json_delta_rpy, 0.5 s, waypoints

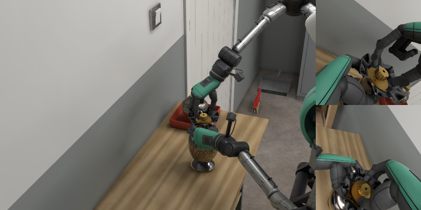R 474 -48 244, 0 1 -100, 70 72 0, 35, tips 15 22 125, 24 71 125, 6 72 126, -10 40 66, -21 39 59. L 475 -45 188, 34 -89 -31, -94 -35 -2, 39, tips 16 -19 124, 24 -72 125, 7 -74 125, -10 -43 56, -22 -42 51. Base. Camera 37 1178 1094, 38 -76 -53, -90 -42 -5

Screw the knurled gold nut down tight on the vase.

{"right": {"position": {"x": 3.0, "y": -1.0, "z": 0.6}, "rotation": {"roll": 0.0, "pitch": -0.4, "yaw": 40.6}, "thumb": {"thumb_x": -0.1, "thumb_y": 0.1, "thumb_z": 0.0}, "index": {"index_x": 0.0, "index_y": 0.7, "index_z": 0.0}, "middle": {"middle_x": 0.0, "middle_y": 0.6, "middle_z": 0.1}, "ring": {"ring_x": -0.1, "ring_y": 0.1, "ring_z": -0.1}, "little": {"little_x": 0.3, "little_y": 0.0, "little_z": 0.0}}, "left": {"position": {"x": 0.1, "y": 0.2, "z": -4.8}, "rotation": {"roll": 0.3, "pitch": 0.4, "yaw": 0.0}, "grip": 0.25, "thumb": {"thumb_x": -1.2, "thumb_y": -29.0, "thumb_z": -8.0}, "index": {"index_x": -2.2, "index_y": 12.3, "index_z": -2.6}, "middle": {"middle_x": -0.5, "middle_y": 14.1, "middle_z": -4.1}, "ring": {"ring_x": -0.4, "ring_y": 0.5, "ring_z": -0.2}, "little": {"little_x": 0.7, "little_y": 0.8, "little_z": 0.7}}, "base": {"forward": -0.1, "left": -0.2, "turn_left": 0.0}}
